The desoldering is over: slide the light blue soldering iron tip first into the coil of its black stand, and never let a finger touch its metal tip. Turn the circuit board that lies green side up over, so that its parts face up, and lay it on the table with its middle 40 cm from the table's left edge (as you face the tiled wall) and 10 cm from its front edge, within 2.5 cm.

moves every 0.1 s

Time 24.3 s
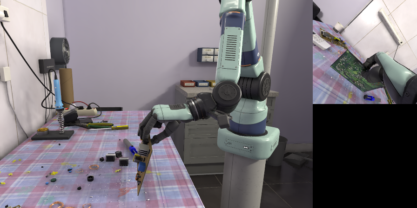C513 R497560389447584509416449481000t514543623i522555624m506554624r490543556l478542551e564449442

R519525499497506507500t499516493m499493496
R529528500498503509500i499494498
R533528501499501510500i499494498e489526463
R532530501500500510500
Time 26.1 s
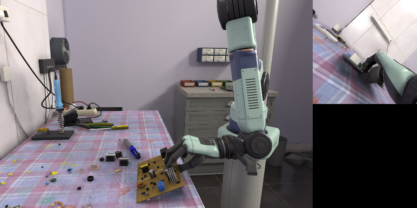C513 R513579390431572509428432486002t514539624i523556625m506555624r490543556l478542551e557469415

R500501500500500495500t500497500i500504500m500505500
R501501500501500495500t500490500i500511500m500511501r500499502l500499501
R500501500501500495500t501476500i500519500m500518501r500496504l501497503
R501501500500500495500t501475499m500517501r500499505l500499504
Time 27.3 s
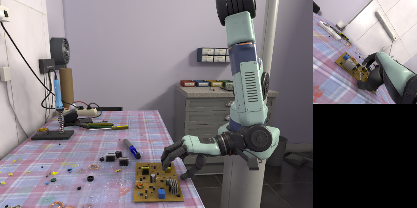C513 R515580390438578509422440485050t515513623i524578626m506577625r490541565l478539560e557466419

R520499501t500499501
R526492500
R529481500t500500501
R527470501t500502501
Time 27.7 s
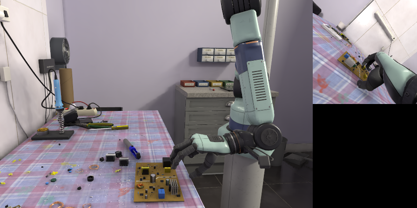C513 R522578390438578509422440485051t515512624i524577626m506577625r490540566l479539560e561464418

R523464501t500504501
R519464501t500503500e518473527
R516467500
R511474501
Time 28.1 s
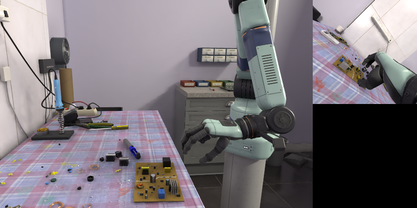C513 R529567390438578509422440485047t515515625i524577626m506577625r490540566l479539560e567455426

R507484500
hold
hold
R500499500
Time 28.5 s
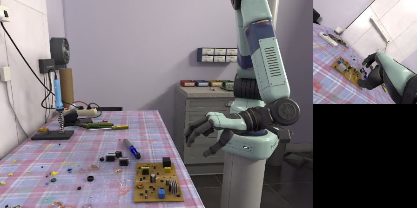C513 R531563391438578509422440485047t515516625i524577626m506577625r490540566l479539560e569453429

hold
hold
hold
hold
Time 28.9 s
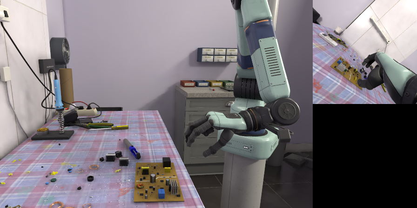C513 R531563391438578509422440485047t515516625i524577626m506577625r490540566l479539560e569452430

hold
hold
hold
hold
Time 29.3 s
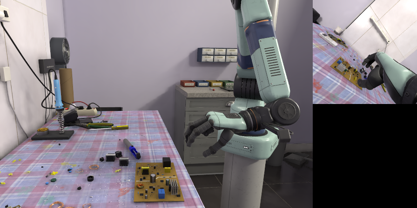C513 R531563391438578509422440485047t515516625i524577626m506577625r490540566l479539560e569452430

done
